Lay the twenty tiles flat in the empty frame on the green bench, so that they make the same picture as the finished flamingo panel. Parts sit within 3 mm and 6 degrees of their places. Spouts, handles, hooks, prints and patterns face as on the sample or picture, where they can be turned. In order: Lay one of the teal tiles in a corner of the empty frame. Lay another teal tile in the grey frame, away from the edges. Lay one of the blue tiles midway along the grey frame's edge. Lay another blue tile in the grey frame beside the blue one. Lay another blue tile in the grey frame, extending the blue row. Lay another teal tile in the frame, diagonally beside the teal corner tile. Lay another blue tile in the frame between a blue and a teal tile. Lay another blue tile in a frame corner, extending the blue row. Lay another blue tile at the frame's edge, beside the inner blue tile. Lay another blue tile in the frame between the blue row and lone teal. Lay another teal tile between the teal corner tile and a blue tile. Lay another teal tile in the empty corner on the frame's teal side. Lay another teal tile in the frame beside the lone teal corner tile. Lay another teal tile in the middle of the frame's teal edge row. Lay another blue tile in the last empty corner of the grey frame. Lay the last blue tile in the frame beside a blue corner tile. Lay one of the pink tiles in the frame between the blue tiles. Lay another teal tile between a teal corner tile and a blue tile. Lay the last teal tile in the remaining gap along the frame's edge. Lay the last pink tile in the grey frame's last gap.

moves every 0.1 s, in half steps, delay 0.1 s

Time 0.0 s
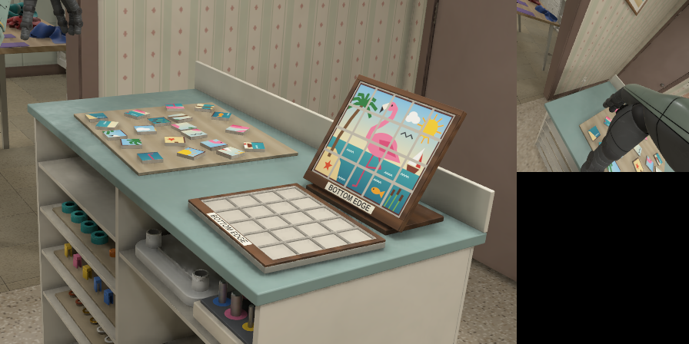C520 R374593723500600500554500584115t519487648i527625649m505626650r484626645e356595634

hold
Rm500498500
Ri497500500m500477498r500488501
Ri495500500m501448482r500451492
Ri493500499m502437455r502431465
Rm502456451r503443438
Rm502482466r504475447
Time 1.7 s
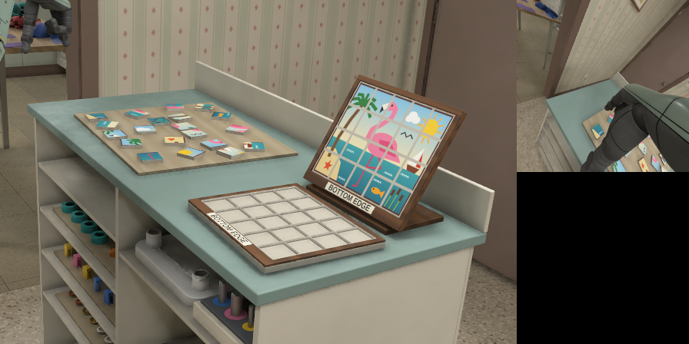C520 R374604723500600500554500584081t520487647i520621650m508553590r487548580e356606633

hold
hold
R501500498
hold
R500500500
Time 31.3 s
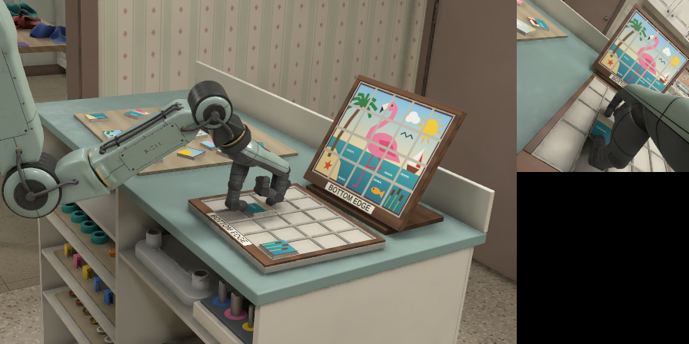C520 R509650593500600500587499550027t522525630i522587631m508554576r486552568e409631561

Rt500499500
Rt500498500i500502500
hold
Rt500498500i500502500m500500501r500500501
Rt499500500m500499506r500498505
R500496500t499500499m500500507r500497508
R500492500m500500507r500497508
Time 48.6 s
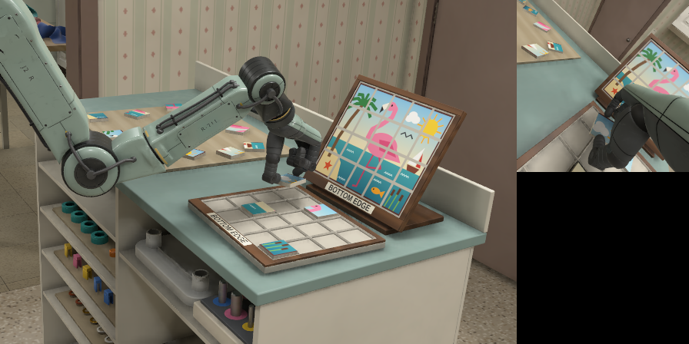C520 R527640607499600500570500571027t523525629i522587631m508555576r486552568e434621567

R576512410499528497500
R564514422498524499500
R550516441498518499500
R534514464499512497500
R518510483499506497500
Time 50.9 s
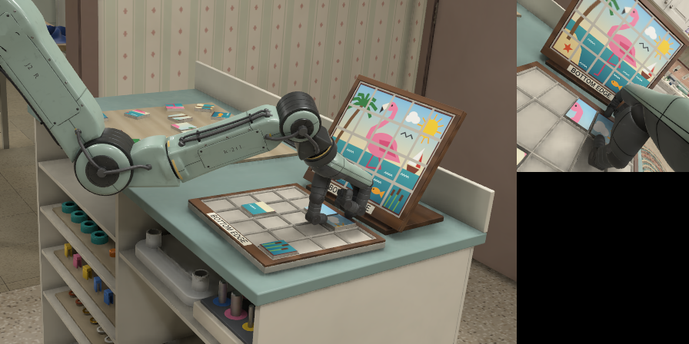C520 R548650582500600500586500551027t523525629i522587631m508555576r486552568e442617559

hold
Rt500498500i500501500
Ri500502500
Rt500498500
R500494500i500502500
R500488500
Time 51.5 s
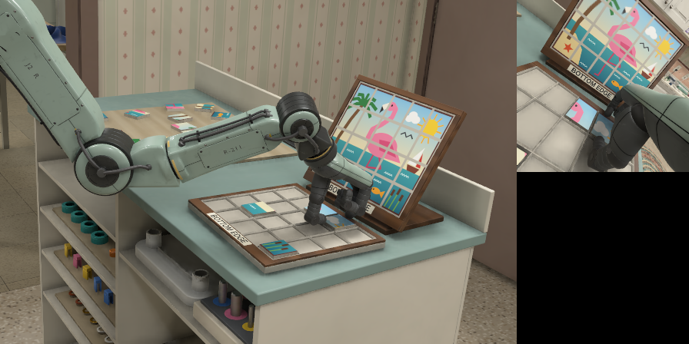C520 R548650583500600500586500551031t523522629i522589631m508555576r486552568e442617559

R499478502m500499504r500498504
R495472504t500501500m500500507r500497507
R482468517t499501500i500499500m500500507r500497508
R466470533m500500507r500499507
R444478553m500499506
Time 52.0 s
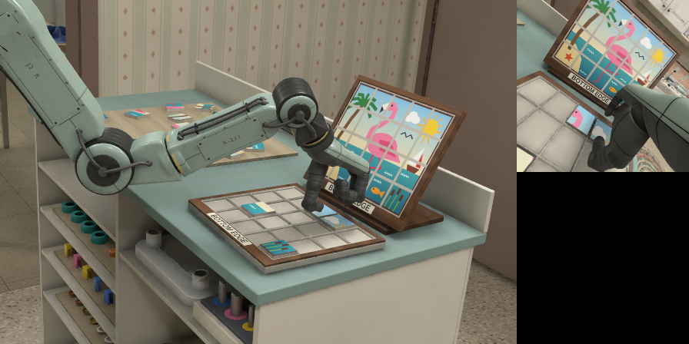C520 R544642586500600500586499551030t522523629i522590631m508554585r486548577e441618561

R427484570m500499505r500500503
R416492580
R411498584500502500500
R408502585
R408500585
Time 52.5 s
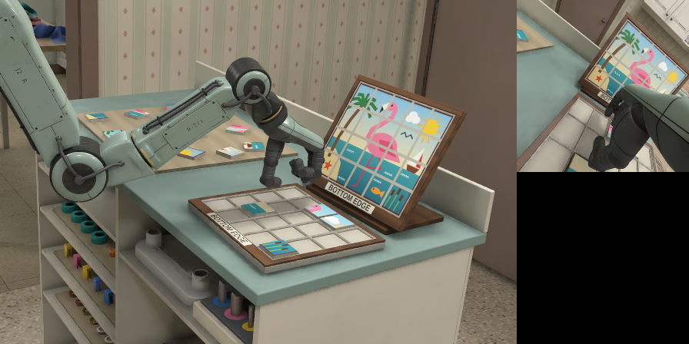C520 R521640607501600500587499550030t522523629i522590631m508553589r486548579e424626568

R410500586501500503500
R410502586
R410502586
R410500583
R408500585
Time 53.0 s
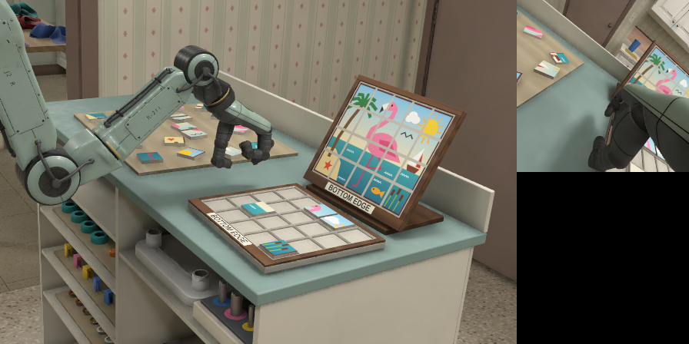C520 R496640630501600500587499549030t522523629i522590631m508553589r486548579e410630572

R410500586
R411500584
R411500584
R410500586501502503500
R410500586
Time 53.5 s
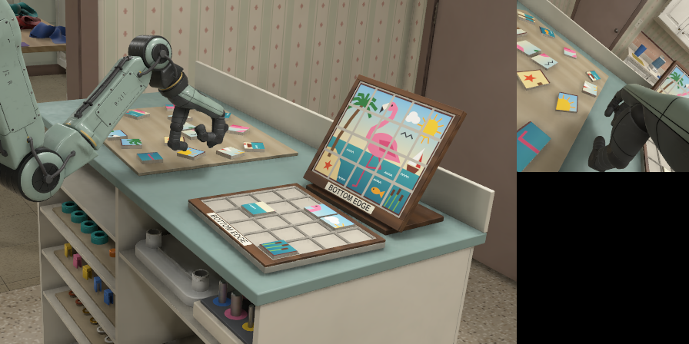C520 R470640654501600500587500549030t522523629i522590631m508553589r486548579e403630578

R410500583
R410500583
R410500586500500500500
R410500586
R410502586502500501500
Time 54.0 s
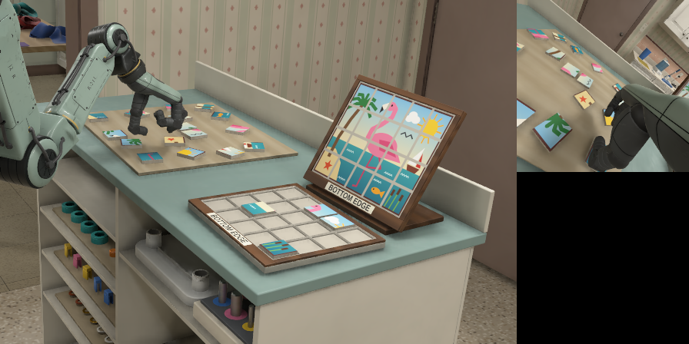C520 R445640677501600499588499548030t522523629i522590631m508553589r486548579e397628589

R412506582
R415510577
R424514571
R440516557
R456514541
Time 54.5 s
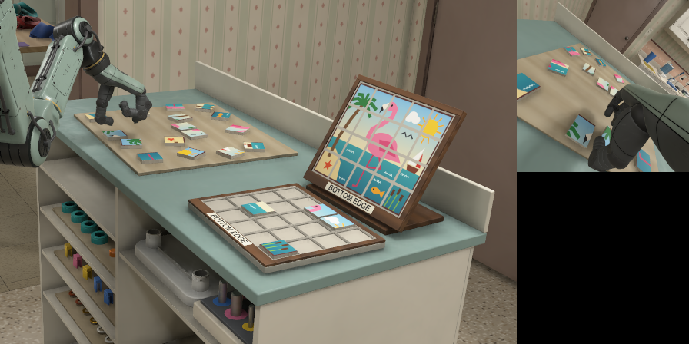C520 R423644697501600500588500548030t522523629i522590631m508553589r486548579e391623601

R474510524
R489506510
R496504502
R500502500
hold
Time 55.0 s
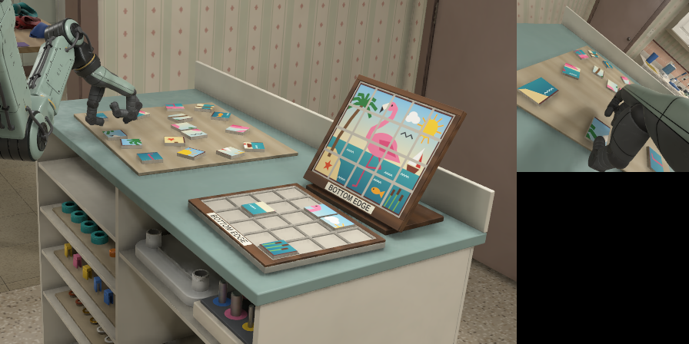C520 R420645700500600500588500548030t522523629i522590631m508553589r486548579e390622603

hold
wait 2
R500502500e500488496
Re498480492
Re499474490
Re499472490
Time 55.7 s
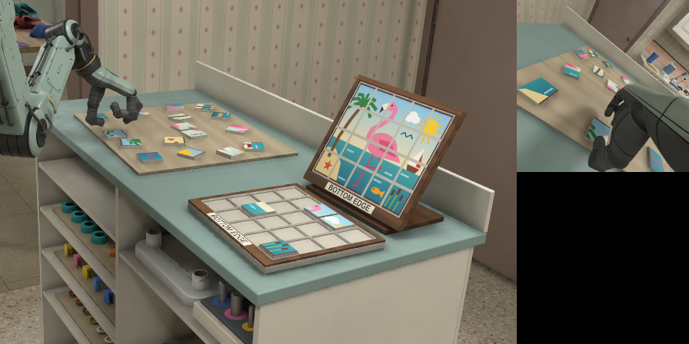C520 R420646700500600500588500548030t522523629i522590631m508553589r486548579e390620602

Re500468488
Re500468488
Re499472490
R500498500e500476493
Re499482495
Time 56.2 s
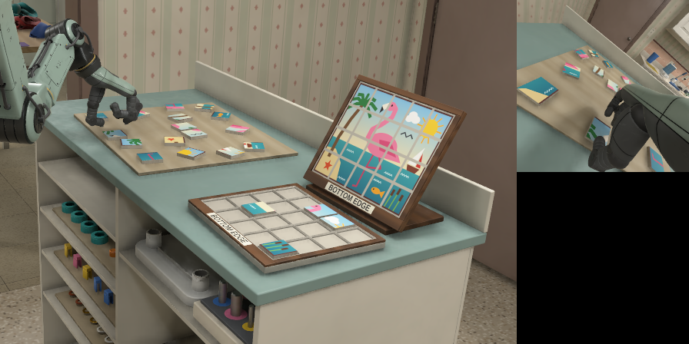C520 R420646700500600500588500548030t522523629i522590631m508553589r486548579e390611599

R500498500
hold
hold
hold
R499510497500502500500
R499520497
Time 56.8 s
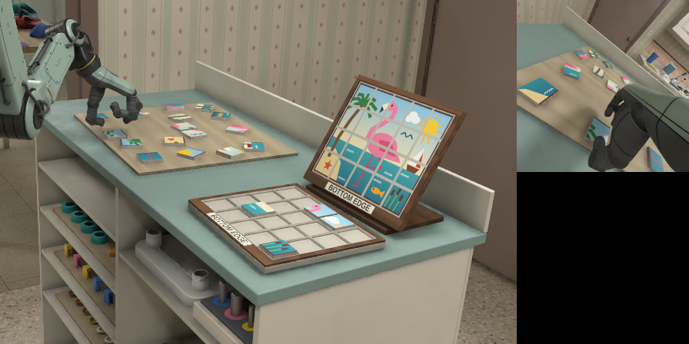C520 R420646700500600500588500548030t522523629i522590631m508553589r486548579e390610599

R499524497
R501522498
R501518498500502500500
R500512500
hold
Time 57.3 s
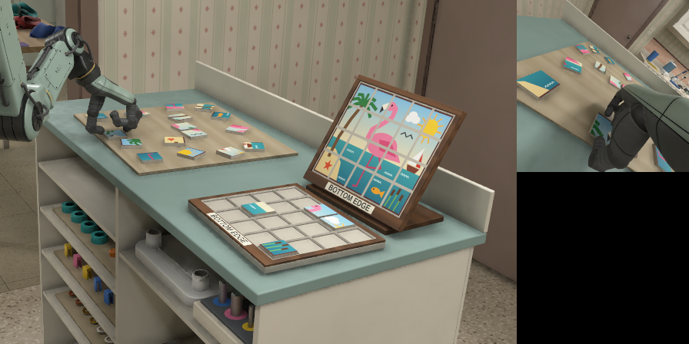C520 R420651700500600500589500547030t522523629i522590631m508553589r486548579e389610597

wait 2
Rt500503500i500497500
Rt500504500i500496500
Ri501495500
Rt500501500i500498499
Rt500502499i500497498m500500498r500501498
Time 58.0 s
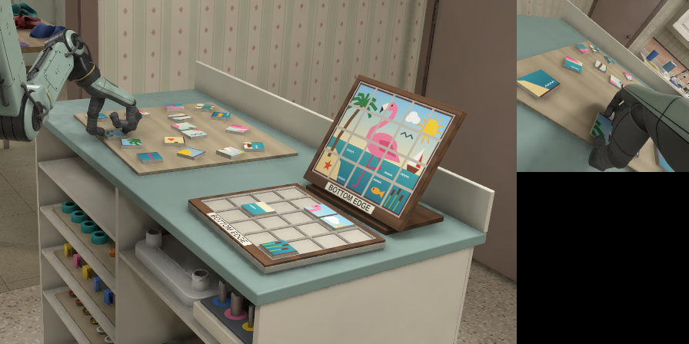C520 R420652700500600500589500547027t522524629i522587630m508553589r486548579e389610597

Rt501504498i501495498m500500496r500500497
R500498500r500500497
R500490500t501505499i501494499m500500497r500500497
R501480498m500500497r500501497
R506470494t500506498i501493498m500500497
R519464484i501493498m500500497r500501498
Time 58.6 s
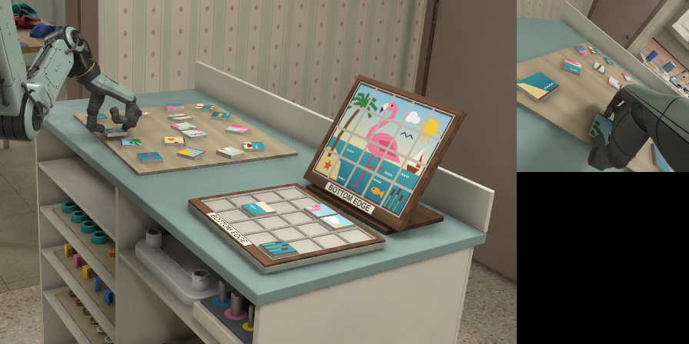C520 R420648699500600500588500547027t523524629i522587631m508553583r486549574e390610598

R538462469
R559468449t500508497i501491497m500500498r500501498
R579476436499498502500
R590486426t499509497i501490497m500500498r500501498
R592494422
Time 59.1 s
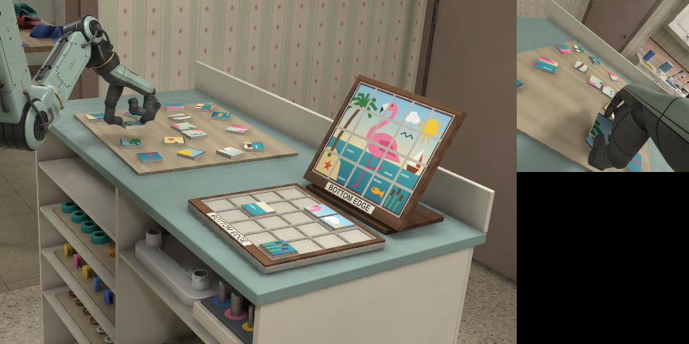C520 R438640685499600500588501547027t523525629i522587631m508553580r486551571e395613589

R592500422t500510497i502489496m500501497r500500498
R592500422
R592500422t500511497i502488496r500501498
R594500423499500497500
R595500422
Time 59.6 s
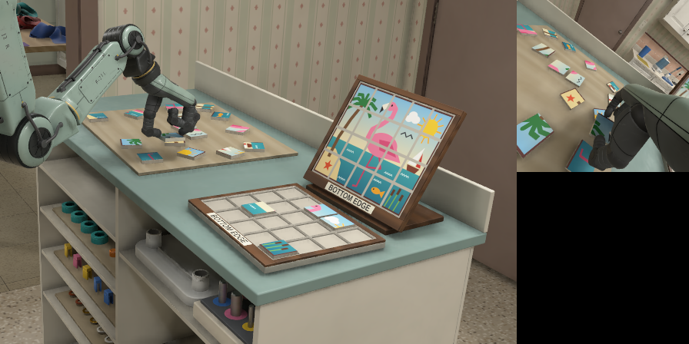C520 R463640664499600500588501548027t522525629i522587631m508554577r486552569e399616577

R592498422
R592500422500498500500m500500499r500500499
R592500422
R594500423
R594500423
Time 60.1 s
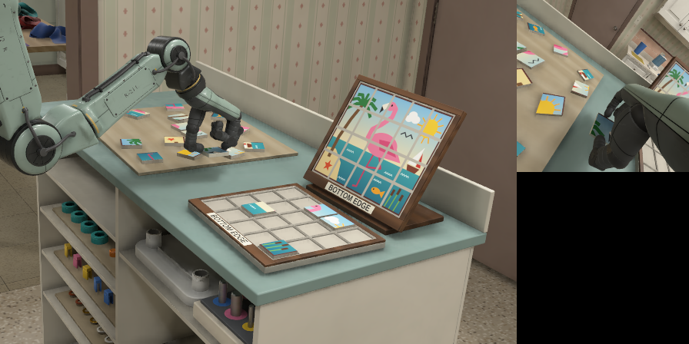C520 R489640643499600500587501549027t522525629i522587631m508554576r486552568e405616573

R592498422499500497500
R593498421
R592502422
R594504423
R590508426
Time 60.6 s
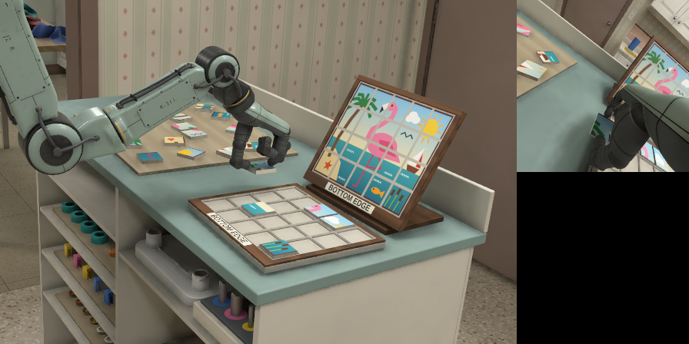C520 R515641622499600500587500549027t522525629i522587631m508554576r486552567e418613570

R583512429
R570514439
R553514455498498499500
R536512472
R518508485
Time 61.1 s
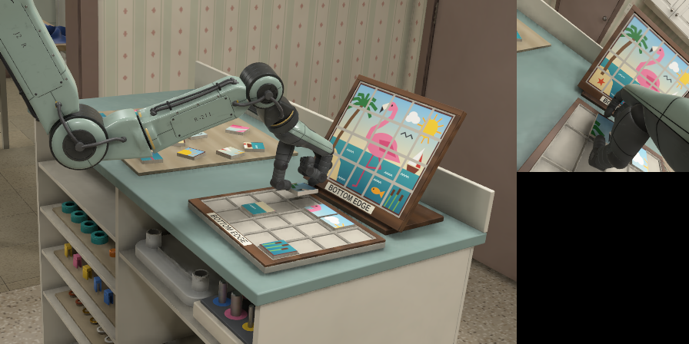C520 R533645607499600500587501550027t522525629i522587631m508554576r486552567e429609568

R506504494
hold
hold
R500510500501504498500
R502518501501508498500
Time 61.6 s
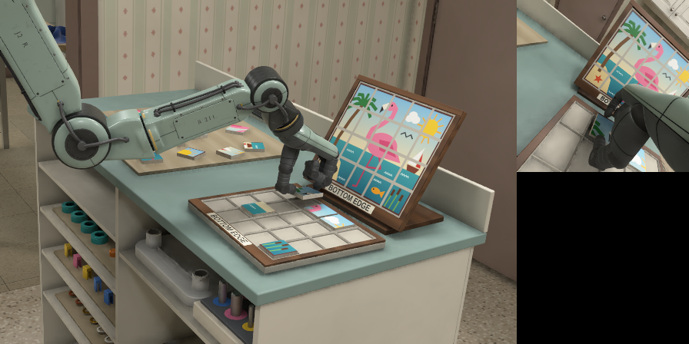C520 R534646606500600500587500549027t522525629i522587631m508554576r486552567e429609567

R502520501
R502516501500504500500
R500512500
R499508502
hold
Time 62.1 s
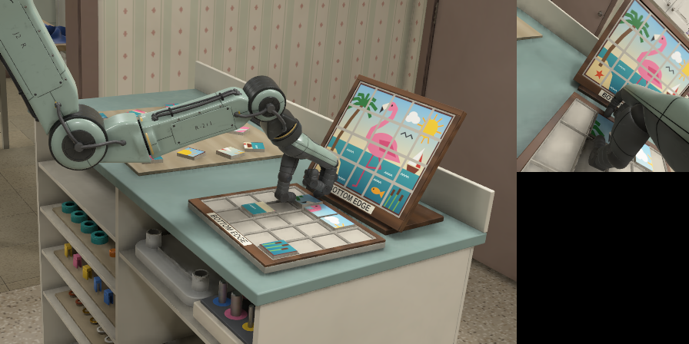C520 R534650607500600500589500546027t522525630i522587631m508554576r486552567e428610568

R500504500
R500504500500500500500
hold
Rt501508497i501491497
Rt500503499i500497499
Rt500499500i500501500
hold
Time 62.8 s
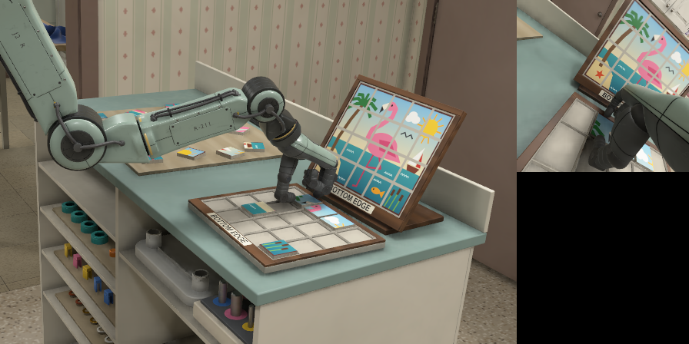C520 R534650607501600500589499546027t522524629i522587631m508554576r486552567e427610567

Rt500498500i500501500
Rt500498500i500502500m500500501r500500501
Rt500498500i500503500
hold
Ri500503501
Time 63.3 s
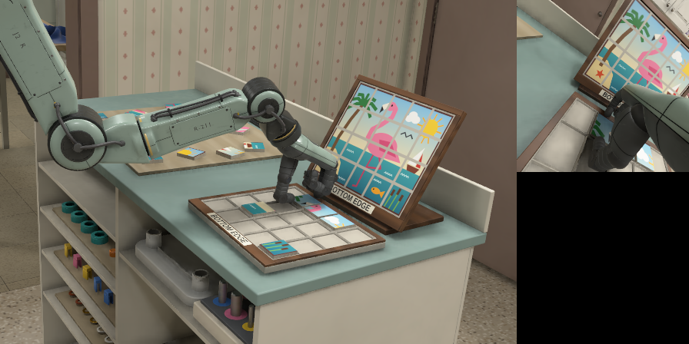C520 R534650607501600500589499546031t522522629i522589630m508554577r486552568e427610567

R500496500i499502501
R500488500
R498478503m500499502r500499502
R493470512500498500500t500501500i500499500m500499506r500498505
R477468530500496500500i500499499m500500507r500499506
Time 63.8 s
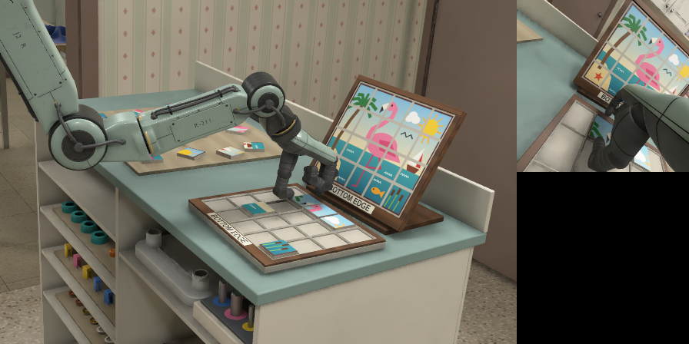C520 R533646608501600500589499546032t522522629i522591631m508553580r486551571e428610568

R462470552500496500500m500500507r500499506
R445478574500494500500t500501499m500499506r500499506
R434486589499490502500r500498504
R427492596499490502500m500500503r500499503
R426496598500490500500
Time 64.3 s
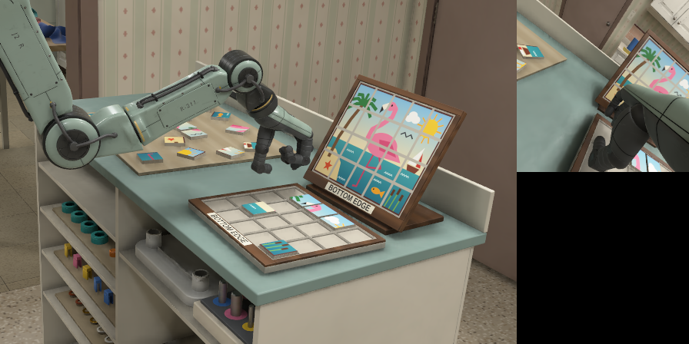C520 R520641625501600500586500551029t522523629i522590630m508552588r486549579e422611572

R425502600502490501500
R426500598502490501500
R426500598502490501500
R426500598502490501500
R426500598502490501500
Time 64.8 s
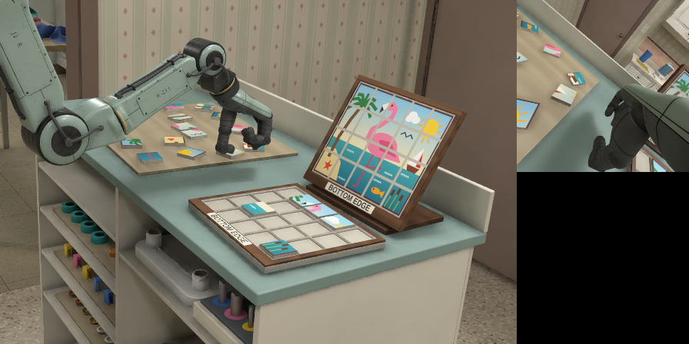C520 R497641655501600500580499560029t522523628i522590630m508553590r486548580e414612580

R426500598500490500500
R425500600500490500500
R425498600502490501500
R426500598502490501500
R426500598502490501500
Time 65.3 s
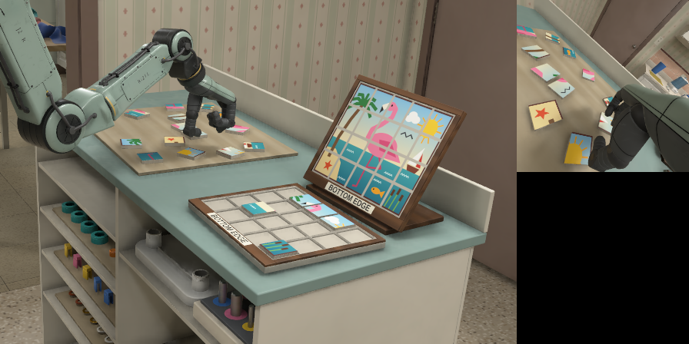C520 R478640680501600500575499566029t522523628i522590630m508553590r486548580e411611589

R426500598502490501500
R425498600502490501500
R426500598502490501500
R426500598502490501500
R426498598500490500500
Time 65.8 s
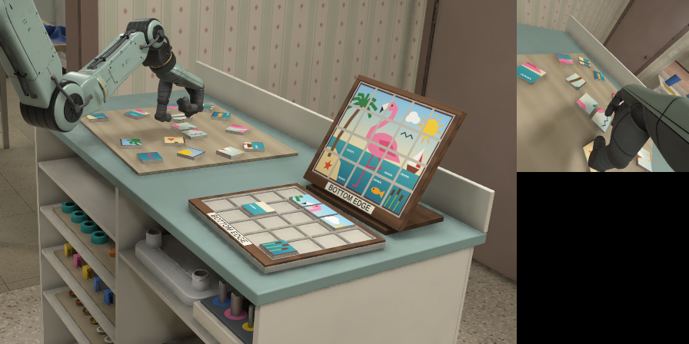C520 R455641709500600500568500574029t522523628i522590630m508553590r486548580e407604606

R426498598500490500500
R427502596502492501500
R427506596503490499500
R432510592503490499500
R437512584502492501500
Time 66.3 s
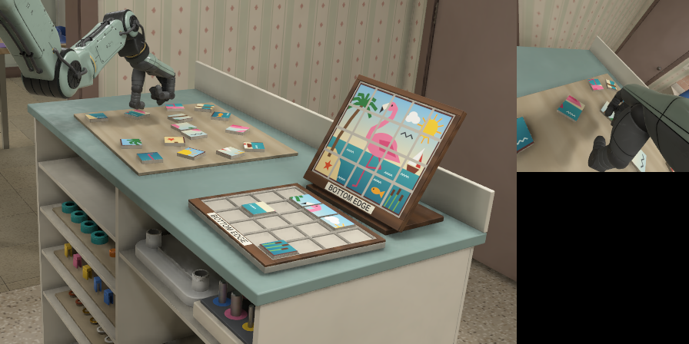C520 R437642733501600499561500579029t522523628i522590630m508553590r486548580e403594622

R450514566502494501500
R466514547503496499500
R483512527
R493508512502498501500
hold
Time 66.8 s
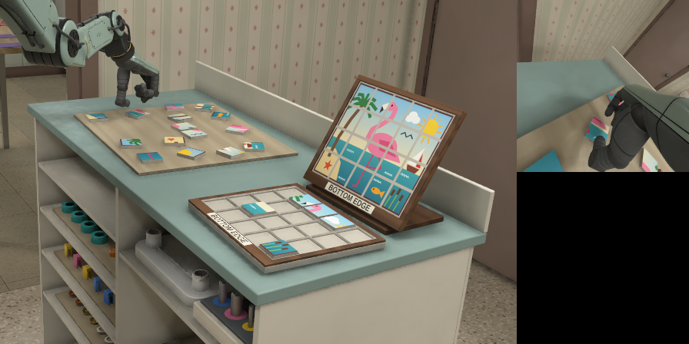C520 R426645748500600500558500582029t522523628i522590630m508553590r486548580e399581636

hold
hold
hold
R500510500
R500520500
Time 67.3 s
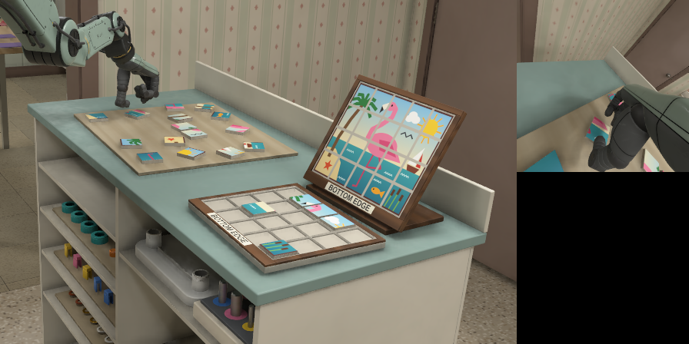C520 R426646748500600500558500582029t522523628i522590630m508553590r486548580e399581635

R501524498
R500522500
R500518500
R500510500
R500504500
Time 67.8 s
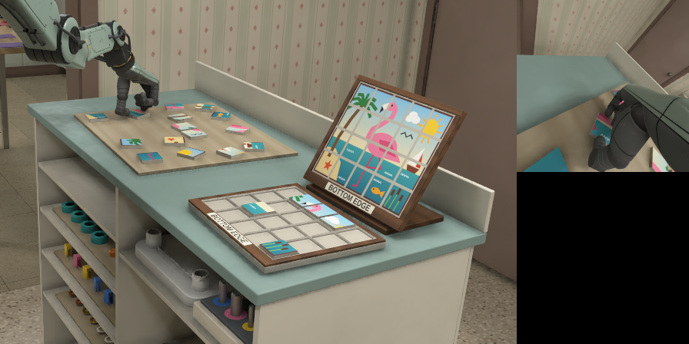C520 R426652748500600500558500582029t522523628i522590630m508553590r486548580e399580636

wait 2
Rt500501500i500498500
Rt501504500i501495500
hold
Rt500501500i500499500
Rt500504499i500497499m500500498r500500499
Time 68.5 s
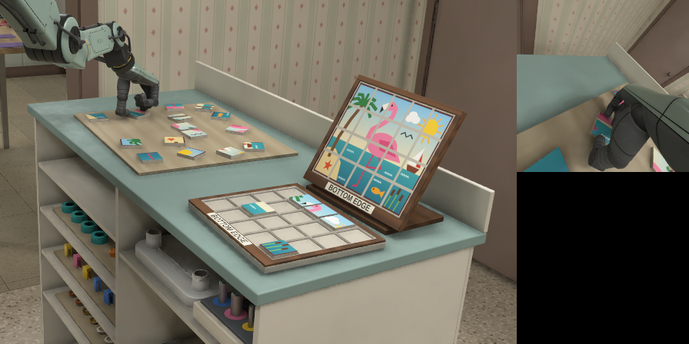C520 R426652748500600500558500582027t522525629i522588630m508553589r486548580e399580636

Rm500500497r500500497
Rt500504499i500496499m500500496r500500496
R501494498m500500497
R501486498i501495499m500500497r500501498
R503474495t501505499m500500497r500501498
R507466488t500506498i501494498r500501497
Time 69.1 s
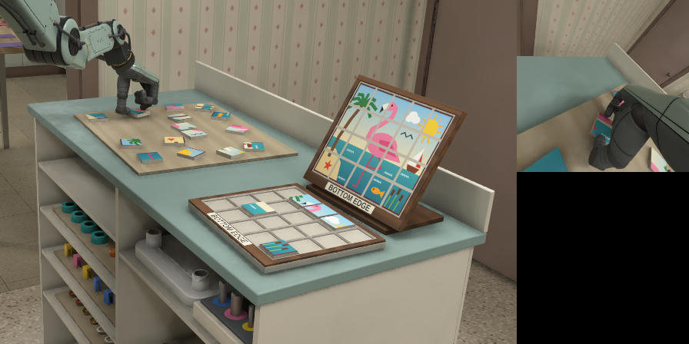C520 R426649747500600500558500582026t522525629i522588631m508553584r486549575e399582635

R517464468500502500500
R526466450500504500500t500507498i501492498m500500498r500500498
R535474430500504500500
R547482416500506500500t500509498i501491497m500500497r500501498
R551490405499506502500
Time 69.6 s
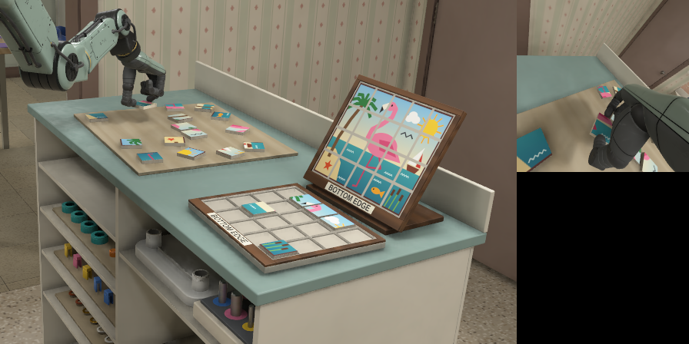C520 R434641732501600501560499580026t522525629i522588631m508553581r486550572e401595621

R556496396499506502500t501510497i502490496m500501498r500501498
R559500391497508501500
R558502390497508501500t501511497i502489496m500501498r500500498
R558502390498508499500
R560502389498508499500
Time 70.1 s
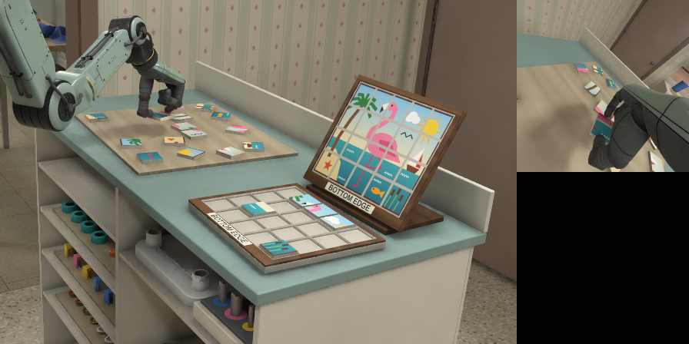C520 R448640706500600501565499576027t522525629i523588631m508554578r486551569e403606604

R560500389497508501500
R560500389497508501500m500500498r500501499
R559502391498508499500
R558502390498508499500
R559502388497508501500
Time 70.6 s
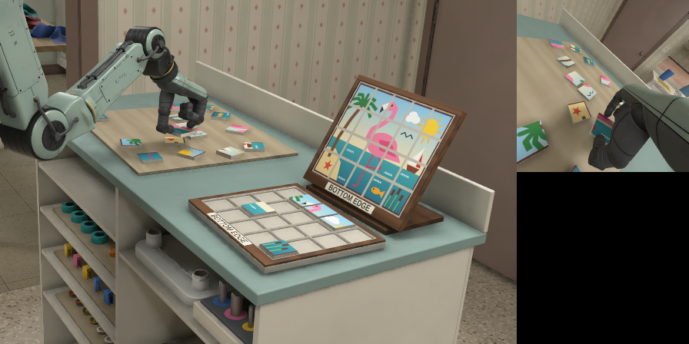C520 R466640673501600501571499571027t522525629i523588631m508554576r486552568e403614581

R559500391499508502500
R559500391500508500500
R559502391498508499500
R559500391498508499500
R559500391497508501500
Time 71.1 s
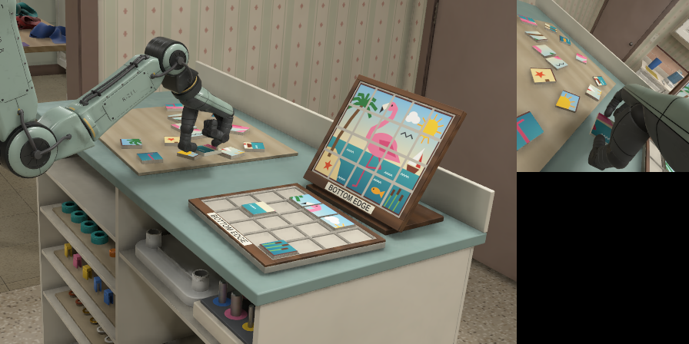C520 R483640643500600502576499565027t522525629i523588631m508554575r486552568e402617569

R558502390497508501500
R558500390498508499500
R558498393498508499500
R558500393498508499500
R558500393498508499500
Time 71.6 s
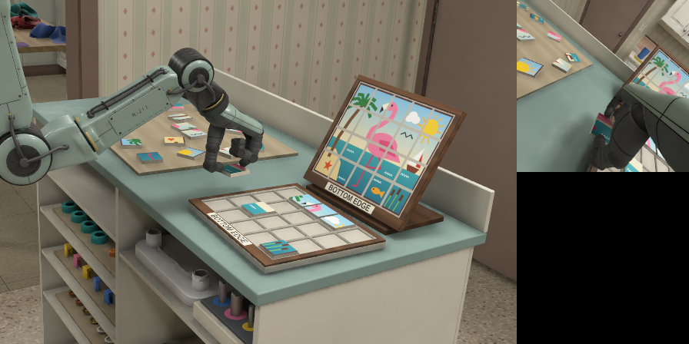C520 R499640614500600501580499560027t522525629i523588631m508554575r486552568e404617563

R559500391498508499500
R558502390497508501500
R557506392497510501500
R556508396498508499500
R552512403498506499500
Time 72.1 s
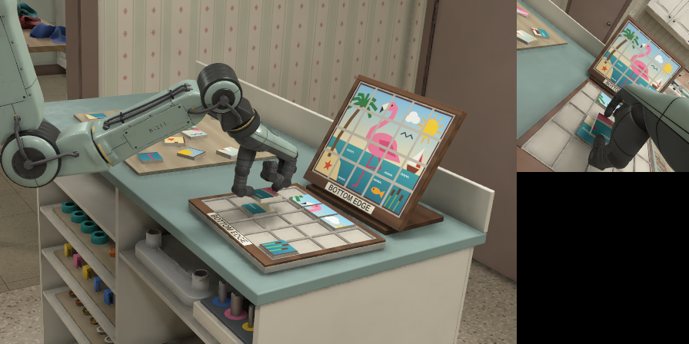C520 R515642584500600501584500554027t522525629i523588631m508554575r486552568e412615559

R544514417498506499500
R534514436498506499500
R522512460498504499500
R511508481
R504506493
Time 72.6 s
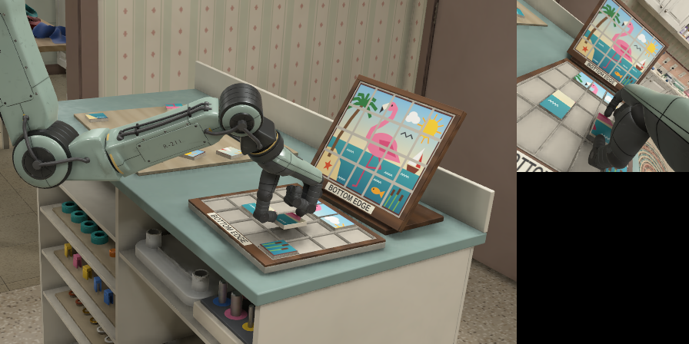C520 R523645569500600501586500551027t522525629i523588631m508554575r486552568e418614555

hold
hold
hold
R499506502500502500500
R499514502500504500500
R499518502
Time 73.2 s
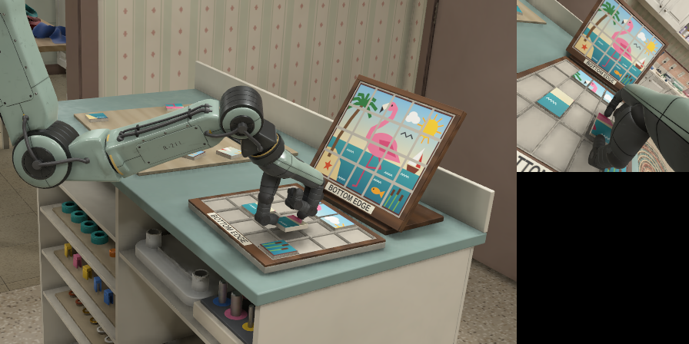C520 R523646568500600500587500550027t522525629i523588631m508554575r486552568e417614555

R500516500498502499500
R500512500
R499508502
hold
hold
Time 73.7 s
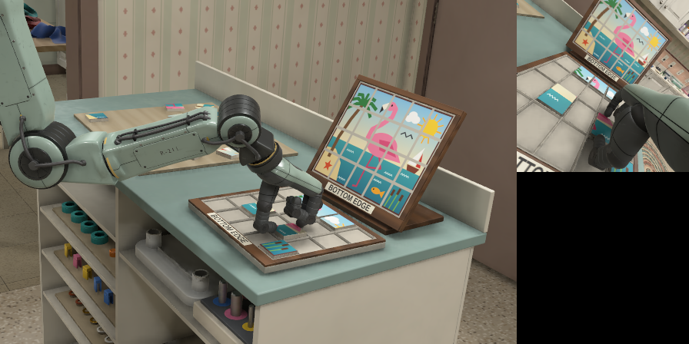C520 R523650569501600500588500548027t522525629i523588631m508554575r486552568e416614555

Rt501509497i501492497
Rt500503499i500497499
Rt500499500i500501500
hold
Rt500498500i500501500
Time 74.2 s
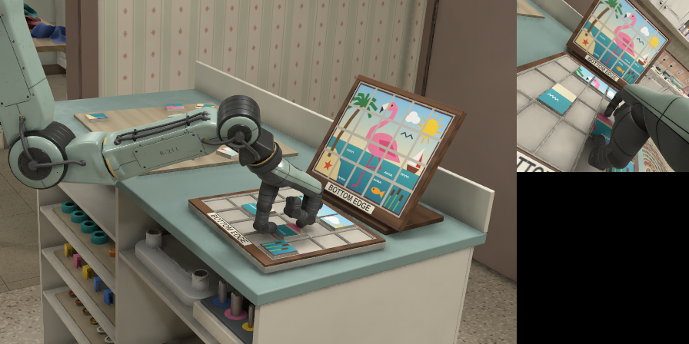C520 R523650569501600500587500548028t522524629i523588631m508554575r486552568e416614555

Rt500498500i500502500m500500501r500499501
Rm500499506r500498506
R501494498m500498509
R500488500i499500500m500498509r500499507
R499478502m500500507r500499506
R499472506m500501505r500499505
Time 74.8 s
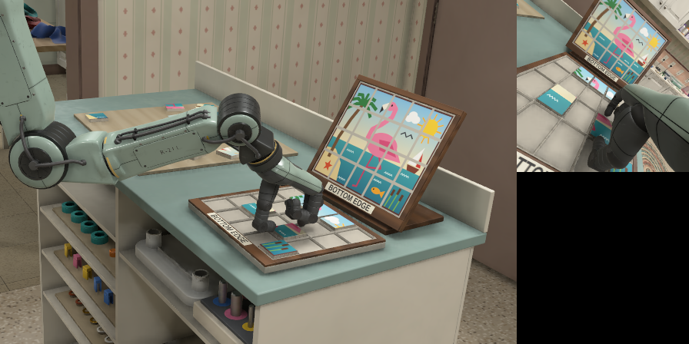C520 R523648569500600500588500548029t522523629i522590631m508552585r486549575e416614555

R493470524
R484470546
R471476574502498501500
R463484599502496501500r500500501
R456494614
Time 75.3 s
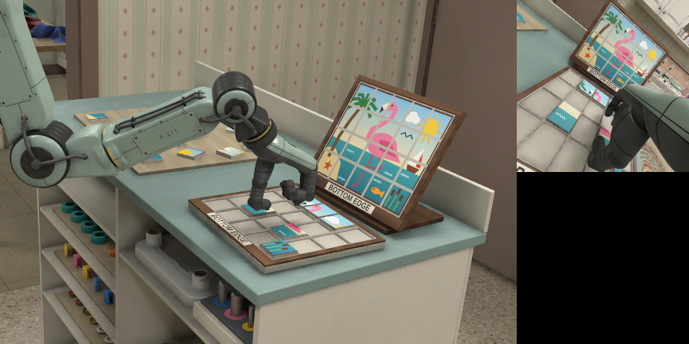C520 R519641581500600500587500549030t522523629i522590631m508553589r486549579e414615559

R455498620500498500500
R454500622500496500500
R454500622
R454500622502496501500
R456500623
